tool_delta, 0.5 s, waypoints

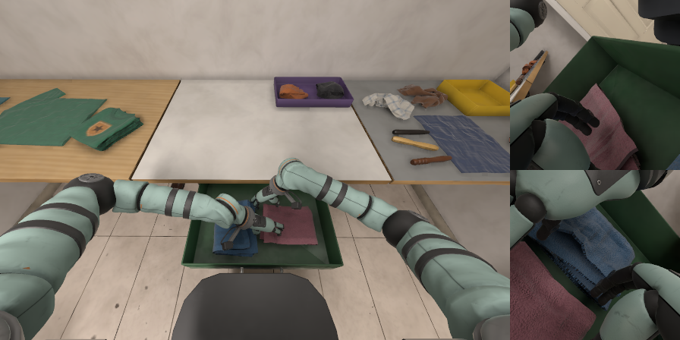R 45 587 259, 18 98 -1, -98 18 1, 61, tips 13 3 105, 18 76 105, 4 76 105. L 43 587 161, 17 99 -1, -99 17 0, 60, tips 13 -3 105, 18 -76 105, 3 -76 105. Base. Head 0 45. Camera 1327, 0 81 58, 100 0 0

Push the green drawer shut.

R513449436485500506501t500500500i500500500m500500500 L499531434496500497500t500500500i500499500m500500500 B500500500 E500500
